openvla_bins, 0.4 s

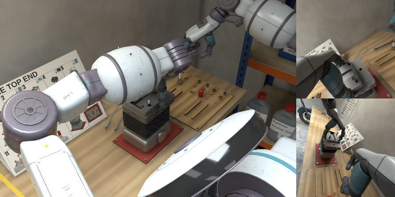R 188 -158 1326, 1 76 65, -99 10 -11, 13, tips 24 34 133, 26 82 135, 9 54 93. L 3 -11 1193, 0 76 65, 76 43 -49, 94, tips 21 -2 153, 30 -116 155, 6 -117 154. Base. Camera 1786, -1 -76 -65

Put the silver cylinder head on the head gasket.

128 128 128 128 128 128 30 128 128 128 128 128 128 128 128 128 126 130 127 128 128 128 170 128 128 128 128 128 128 128 128 128 128 128 128
